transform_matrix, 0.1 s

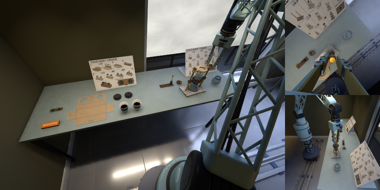R 736 -587 296, 0 0 -100, -77 -63 1, 36. Base. Camera 56 191 847, 64 -16 -75, -24 -97 0
matrix: 0.633 -0.774 -0.005 0.736 -0.774 -0.633 -0.002 -0.587 -0.001 0.005 -1.000 0.296; gripper: 0.036
base: 0.000 0.000 0.000

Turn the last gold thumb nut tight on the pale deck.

matrix: 0.631 -0.776 -0.004 0.736 -0.776 -0.631 -0.002 -0.587 -0.001 0.005 -1.000 0.297; gripper: 0.000
